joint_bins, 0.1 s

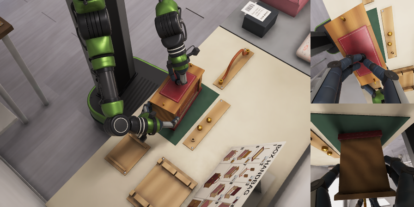R joints 46 10 48 67 -76 126, 414 -311 872, 0 81 -59, -100 0 0, 95, tips 0 -56 145, 12 56 147, -12 56 147. L joints -55 16 75 -18 -56 -151, 416 -209 971, -2 1 -100, 86 -51 -2, 4, tips 0 11 146, 12 -10 146, -12 -10 146. Torso joints 836. Base. Camera 763 -846 2039, -29 41 -86, 85 52 -4

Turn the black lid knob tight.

128 128 128 128 128 128 163 128 129 128 128 126 128 128 128 128 127 129 129 122 123 138 9 128 128 128 128 128 128 128 128 128 128 128 128 128
